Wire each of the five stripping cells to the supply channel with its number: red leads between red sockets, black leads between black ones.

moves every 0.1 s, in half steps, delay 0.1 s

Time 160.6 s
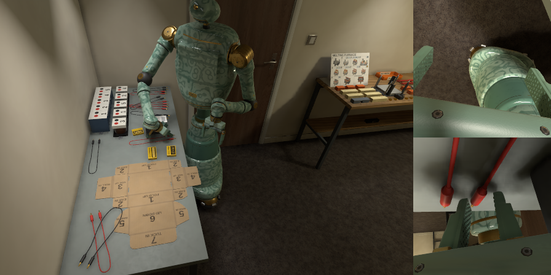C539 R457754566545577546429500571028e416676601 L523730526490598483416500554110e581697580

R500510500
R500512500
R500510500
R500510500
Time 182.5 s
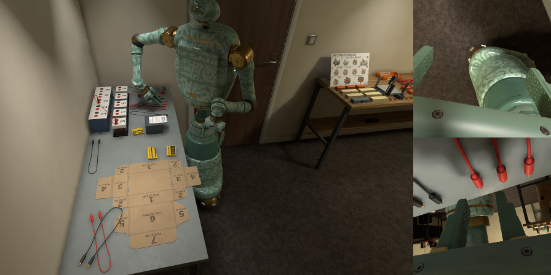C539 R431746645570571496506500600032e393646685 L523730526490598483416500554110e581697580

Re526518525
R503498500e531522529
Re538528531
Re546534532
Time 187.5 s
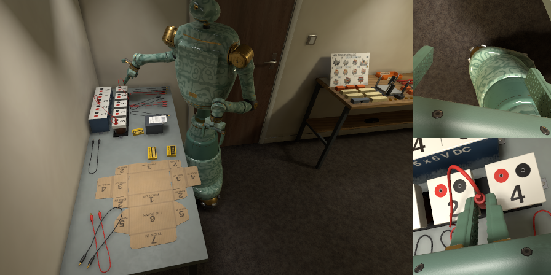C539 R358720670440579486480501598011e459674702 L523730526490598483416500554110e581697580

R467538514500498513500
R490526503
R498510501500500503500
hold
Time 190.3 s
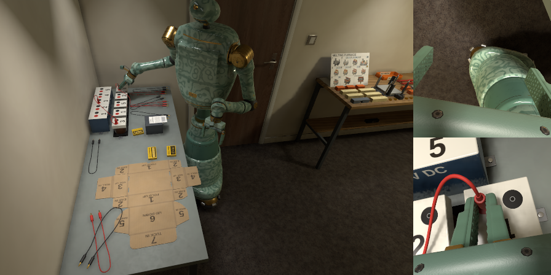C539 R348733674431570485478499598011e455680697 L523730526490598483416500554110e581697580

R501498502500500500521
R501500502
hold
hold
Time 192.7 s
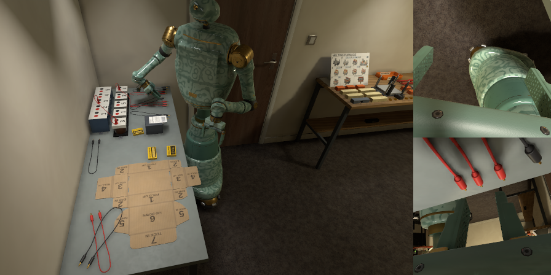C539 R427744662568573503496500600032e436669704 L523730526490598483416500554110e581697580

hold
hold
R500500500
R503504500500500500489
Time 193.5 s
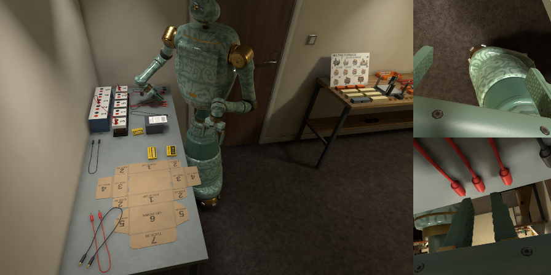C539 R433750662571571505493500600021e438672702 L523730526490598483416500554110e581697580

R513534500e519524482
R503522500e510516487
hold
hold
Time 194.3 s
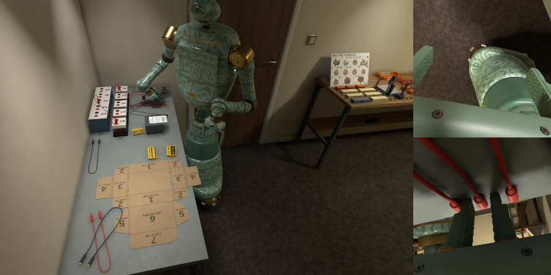C539 R435756661571570507491499600011e441677698 L523730526490598483416500554110e581697580

hold
hold
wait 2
R493472501498500504500
R480442504497498513500
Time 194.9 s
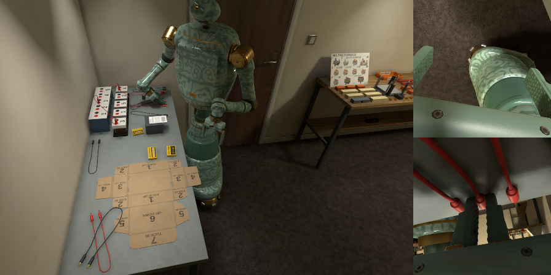C539 R435755661570571507491500600011e441677698 L523730526490598483416500554110e581697580

R451436509498494530500e503454539
R422446512499488547500e517466530
R407454516504482556500e518476522
R406458517508478558500e517482517
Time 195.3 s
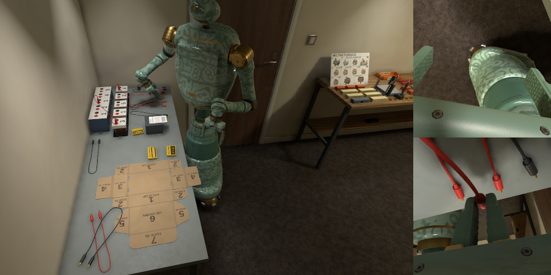C539 R423743663550586509485498599011e442669705 L523730526490598483416500554110e581697580

R406462517508476558500e519490511
R405460516507474559500e526496507
R403458514501472558500
R404456508493472555500e557512497
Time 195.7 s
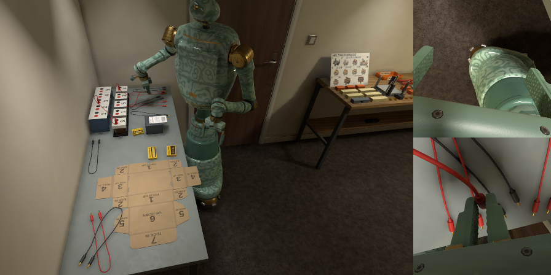C539 R403735667508598519471484594011e446666708 L523730526490598483416500554110e581697580

R404454506480472552500e576524485
R407454503472472548500e582532475
R410454501464474547500e568522479
R410456491458478544500e541512487
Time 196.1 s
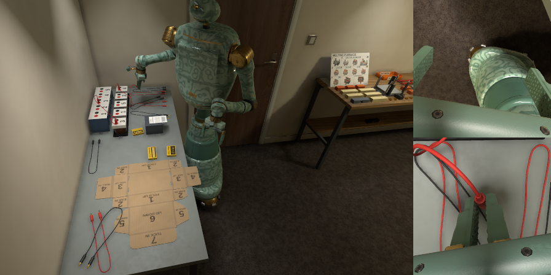C539 R384725668472596502458486590011e459670706 L523730526490598483416500554110e581697580

R403464463457482540500e505520483
R399476433459486536500e475538469
R402496414467488532500
R412516414476490530500e458552452
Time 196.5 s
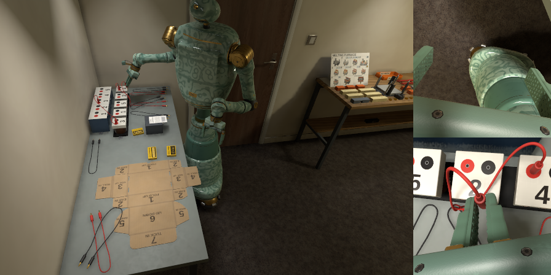C539 R364719658450582471449499586011e461675702 L523730526490598483416500554110e581697580

R442532438485494523500e474540459
R472540469493498513500
R494528489
hold
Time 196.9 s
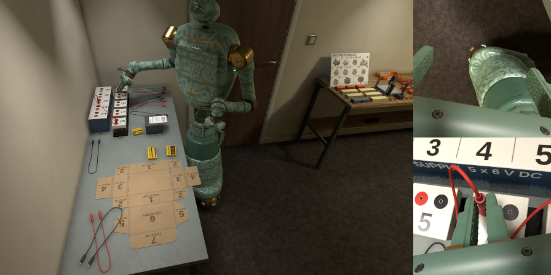C539 R354726648441571462446499584011e455683693 L523730526490598483416500554110e581697580

hold
hold
R499508498
R499516498
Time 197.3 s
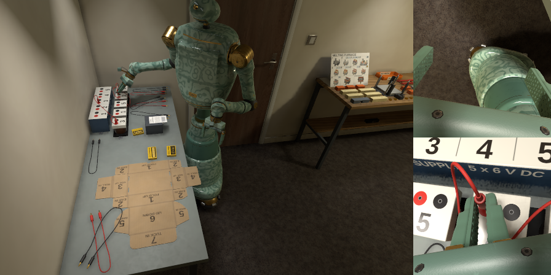C539 R354727648441571462446499584011e455684693 L523730526490598483416500554110e581697580

R500516497
R502512499
R500510500
R500510500
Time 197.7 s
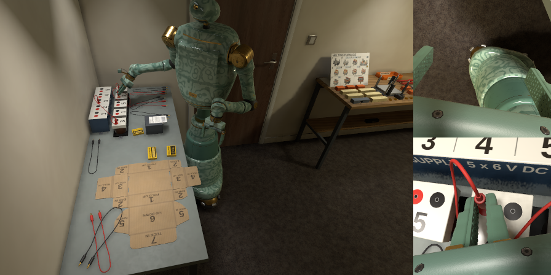C539 R354730647440571462446499584011e455684692 L523730526490598483416500554110e581697580

R500508500
hold
hold
R500518500
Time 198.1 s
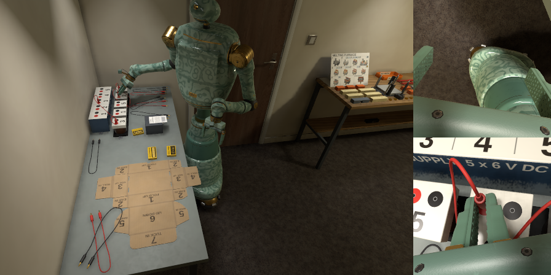C539 R354731648440571462446499584011e455685691 L523730526490598483416500554110e581697580

R499530498
R499534498
R499534498
R499532498
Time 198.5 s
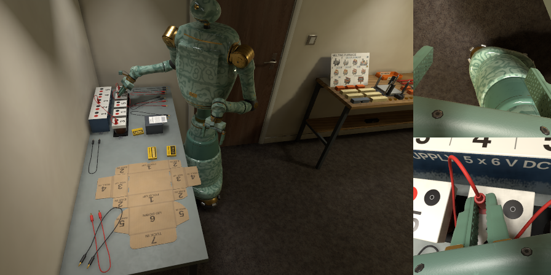C539 R354733647439570462446499584011e455685690 L523730526490598483416500554110e581697580

R500526500
R500518500
R500510500
R502504499
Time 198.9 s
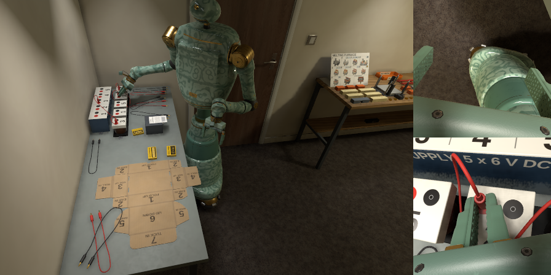C539 R354733647439569462446499584011e455685690 L523730526490598483416500554110e581697580

R502500499
hold
hold
R502500499500498500521
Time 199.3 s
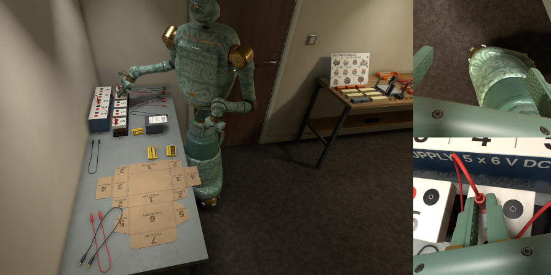C539 R354733647440571462446499584011e455685691 L523730526490598483416500554110e581697580

hold
R500500500
hold
R503498503
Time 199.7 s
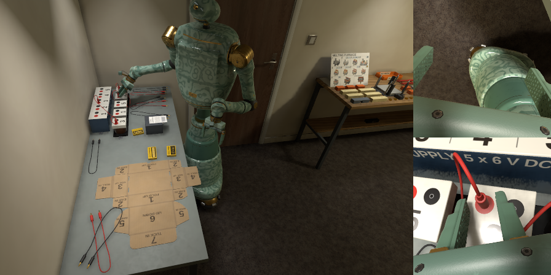C539 R354734647440571462445499584032e455685691 L523730526490598483416500554110e581697580

R521480514
R541460528502502499500
R557450539510502487500e536464538
R564454541520500471500e511454548
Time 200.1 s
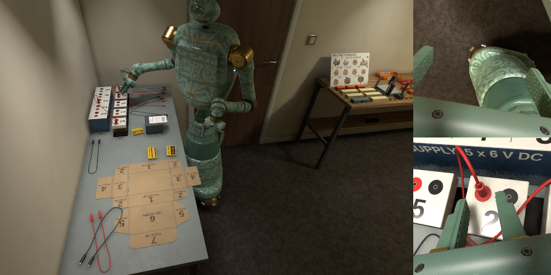C539 R360728651441572463446499584032e459682694 L523730526490598483416500554110e581697580

R553468534531500459500
R542484530539502456500
R544502532545504454500
R554514538548506454500
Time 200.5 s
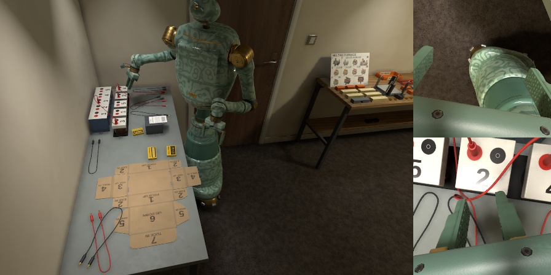C539 R371723658464592483446494584032e455672704 L523730526490598483416500554110e581697580

R565524545543508452500e427458518
R572530547541508449500e443482503
R576534549536508445500e446484497
R577532548532508444500e440472499
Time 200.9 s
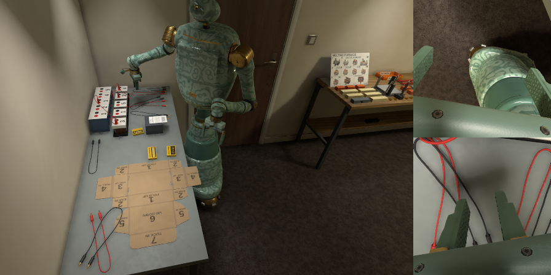C539 R384728667497599513448487584032e441665708 L523730526490598483416500554110e581697580

R580532548526508440500e439466501
R585534547522508438500e442474495
R585546547518506439500e455494485
R582556547516504443500e464514475
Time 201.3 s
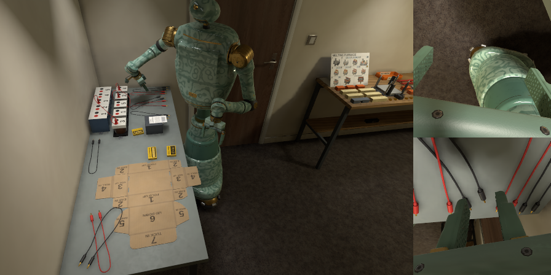C539 R401736677538588529448494585032e430659708 L523730526490598483416500554110e581697580

R564552538516502459500e479526474
R543540524513500474500
R522522511
R505506503500500497500
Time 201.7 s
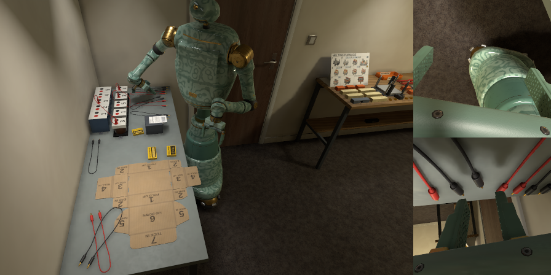C539 R413746684560571536449500586032e425664703 L523730526490598483416500554110e581697580

R500500500
hold
R503502500500500500490
R514514504500498500500
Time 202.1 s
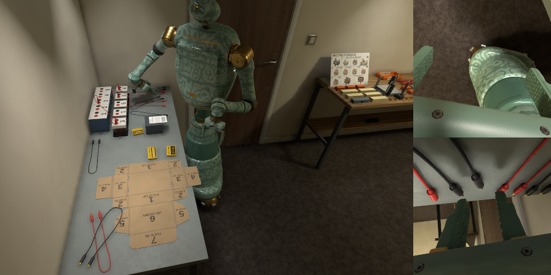C539 R414746684561571536449500586032e425664702 L523730526490598483416500554110e581697580

R526528510501494502500
R527536511
R522538508500496500500
R512532506
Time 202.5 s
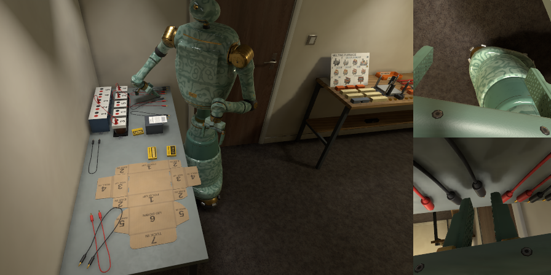C539 R418752686559571538446500584022e428667702 L523730526490598483416500554110e581697580

R504522502
hold
hold
hold
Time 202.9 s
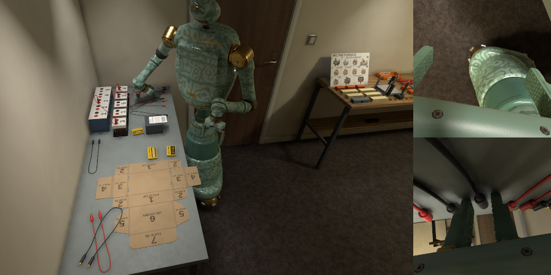C539 R419756687559571539446500584022e430671700 L523730526490598483416500554110e581697580

R499502498500500500478
hold
hold
hold
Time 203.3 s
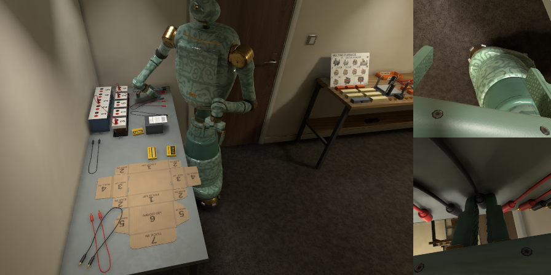C539 R419756687559570539445499584011e430671700 L523730526490598483416500554110e581697580

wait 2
R495470491497502505500e504480517
R486442480494504512500e502460532
R468436454483508527500e513458536
R451448424472512541500e533478528
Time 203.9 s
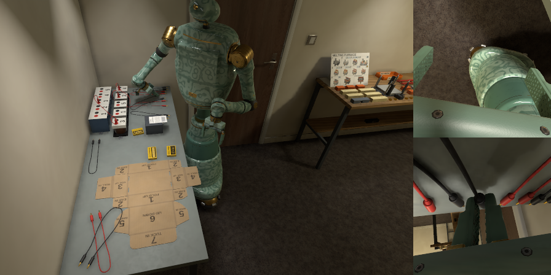C539 R418750685556574537446499584010e430667703 L523730526490598483416500554110e581697580

R441456411464514547500e549498519
R440460410459516548500e562514509
R440460413459518548500e568526499
R437458412461520550500e570536487
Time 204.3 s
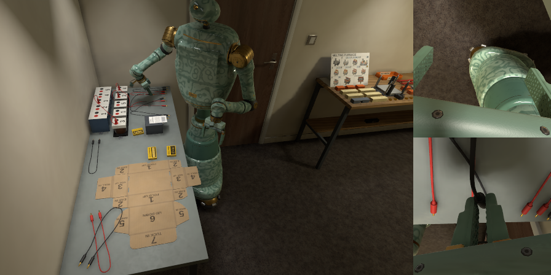C539 R407740668532594513454504589011e439665707 L523730526490598483416500554110e581697580

R434454409466522553500e562544475
R431452409474524557500e554552464
R430450410484524559500e542558450
R427448413491522562500e529562440
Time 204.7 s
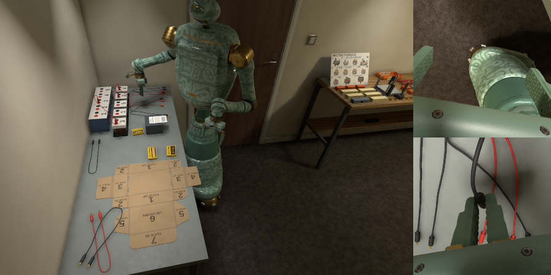C539 R393731650495599488465510593011e451673703 L523730526490598483416500554110e581697580

R415448417495520563500e513564430
R401454426498518564500e498560427
R386476448495516558500e483540444
R381504470492512550500
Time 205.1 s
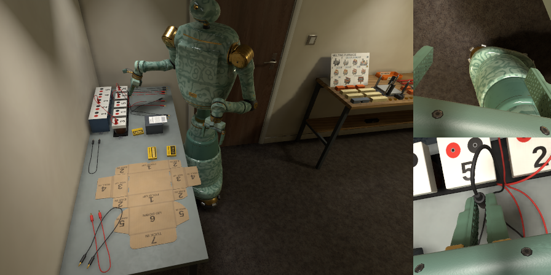C539 R376721633452587488477501597011e454686689 L523730526490598483416500554110e581697580

R413528485492506535500
R458538493494502518500
R489528499498500507500
hold
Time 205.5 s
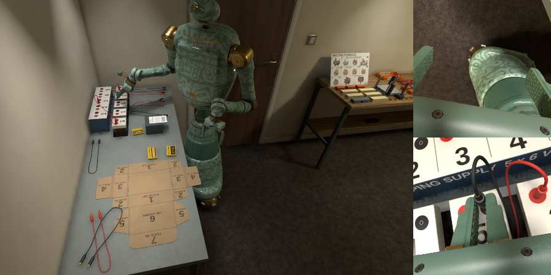C539 R358726629432572487482500598011e451690683 L523730526490598483416500554110e581697580

hold
hold
R500506500500500490500
R500512500499500483500
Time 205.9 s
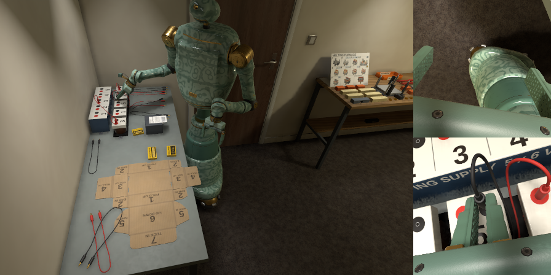C539 R358727629431571487482500598011e451690683 L523730526490598483416500554110e581697580

R500512500499500486500
R501512502
R501510502
R500510500
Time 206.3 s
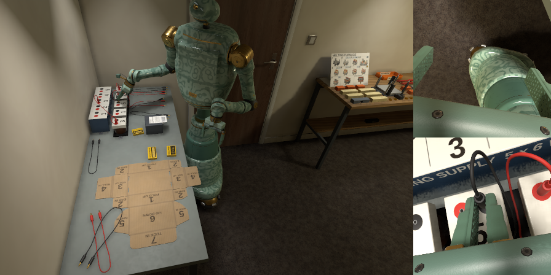C539 R358730629437577487482503598011e448690683 L523730526490598483416500554110e581697580

hold
hold
hold
R500502500
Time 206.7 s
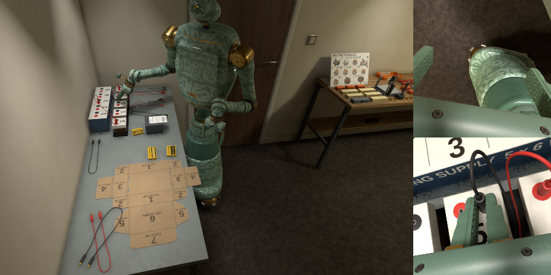C539 R358730629436576487482502598011e448690683 L523730526490598483416500554110e581697580

R500496500500500500500
R500494500
hold
hold
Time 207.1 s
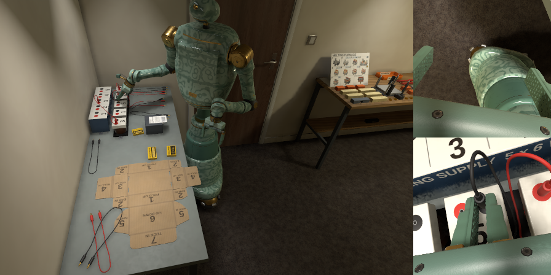C539 R358729629437576487482502598011e448690683 L523730526490598483416500554110e581697580

hold
R497498500
R497498500
R497502500
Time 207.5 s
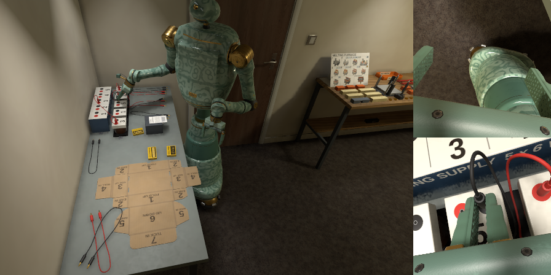C539 R358729629437576487482502598011e448690683 L523730526490598483416500554110e581697580

R500506500
R500510500
R500510500
R500506500
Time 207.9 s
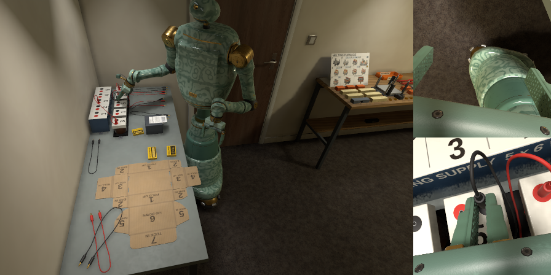C539 R357730629436576487482502598011e448690683 L523730526490598483416500554110e581697580

hold
hold
R500516500
R500528500
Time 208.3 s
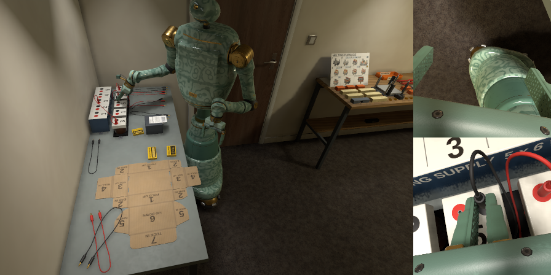C539 R357731629436576487482502598011e448690683 L523730526490598483416500554110e581697580

R499534498
R499538498
hold
hold
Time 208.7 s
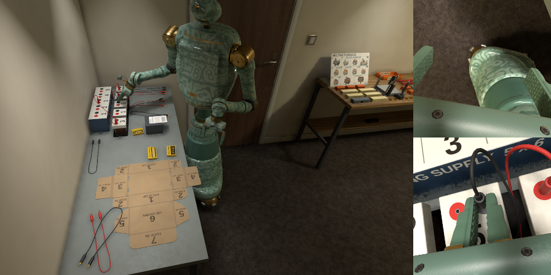C539 R358733629434574487482502598012e449690682 L524730526490598483416500554110e581697580

R497510500
R499502498
R499496498
R497494497
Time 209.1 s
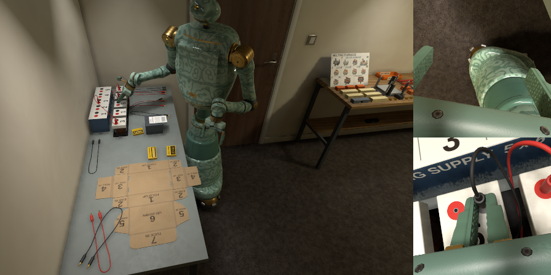C539 R358734629436575487482502598011e449690682 L523730526490598483416500554110e581697580

R497492497
hold
hold
R500500500500500500500
